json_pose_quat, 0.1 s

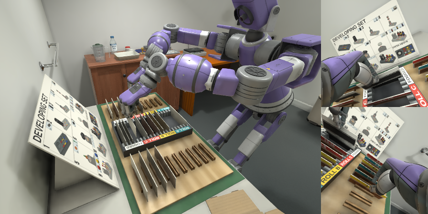R 589 -209 947, 0 0 -100, 100 0 0, 2, tips 15 34 124, 16 59 125, 7 44 74, -10 40 66. L 694 2 981, 11 -9 -99, -98 -15 -9, 0, tips 15 -40 124, 17 -51 126, 7 -45 63, -10 -43 55. Base. Camera 824 536 1348, -38 -76 -52, -90 44 0
{"right": {"position": [0.589, -0.209, 0.947], "rotation": [0.001, 0.707, 0.707, 0.001], "gripper": 0.002, "thumb": [0.015, 0.034, 0.124], "index": [0.016, 0.059, 0.125], "middle": [0.007, 0.044, 0.074], "ring": [-0.010, 0.040, 0.066]}, "left": {"position": [0.694, 0.002, 0.981], "rotation": [0.001, -0.755, 0.653, -0.069], "gripper": 0.000, "thumb": [0.015, -0.040, 0.124], "index": [0.017, -0.051, 0.126], "middle": [0.007, -0.045, 0.063], "ring": [-0.010, -0.043, 0.055]}, "base": [0.000, 0.000, 0.000]}

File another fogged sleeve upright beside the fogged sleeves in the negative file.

{"right": {"position": [0.589, -0.209, 0.942], "index": [0.016, 0.060, 0.125], "middle": [0.007, 0.043, 0.074]}, "left": {"position": [0.694, 0.003, 0.966], "rotation": [-0.001, -0.756, 0.650, -0.073], "thumb": [0.018, -0.051, 0.121], "index": [0.018, -0.040, 0.121]}}
